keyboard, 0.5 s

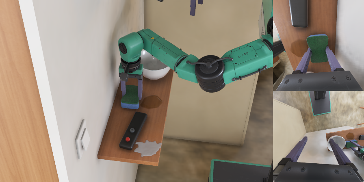R 211 824 1412, 0 100 0, -42 0 -91, 80. L -36 1055 1176, 0 100 0, -99 0 17, 47. Camera 2027, -1 66 75, 100 2 0

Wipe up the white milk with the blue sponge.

L> d26 f3 s2 x2
